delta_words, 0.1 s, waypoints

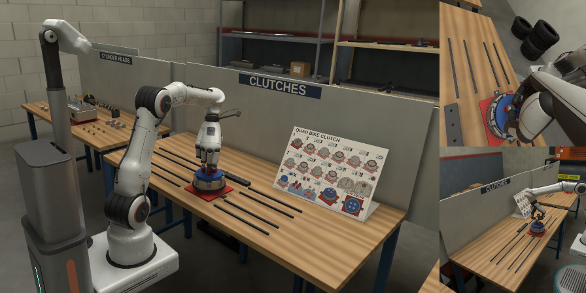R -12 634 1405, 1 98 19, -10 19 -98, 7, tips 24 46 154, 25 87 156, 8 62 105, -14 57 94, -30 56 85. Base. Camera 755, 1 36 93, 100 -2 0

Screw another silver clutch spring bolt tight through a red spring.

R right 1 up 1 near 3 tipnear 1 ccw 41 close 1t500500500i500500500m500500500r500500500l500500500 B500500500
